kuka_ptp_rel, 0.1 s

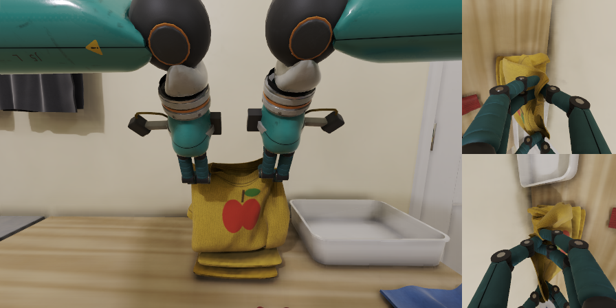R joints 89 46 -71 110 46 -85 -95, 560 -69 1013, 69 -1 -73, -73 0 -69, 0, tips 0 -4 143, 12 9 146, -12 -1 142. L joints 87 42 -68 108 -136 88 83, 561 56 1008, 68 1 -73, 73 0 68, 0, tips 0 7 143, 12 -7 145, -12 -6 144. Torso joints 479. Base. Head 0 9. Camera 201 0 1092, 99 0 -15, 0 -100 0

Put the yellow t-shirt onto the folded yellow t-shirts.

R: PTP_REL {A1 1.21, A2 0.55, A3 0.42, A4 0.84, A5 0.41, A6 -0.75, A7 0.21}
R: GRIP(0.2)
L: PTP_REL {A1 1.33, A2 0.58, A3 0.24, A4 0.85, A5 0.48, A6 0.67, A7 0.33}
SET_torso({t1 -3.8})
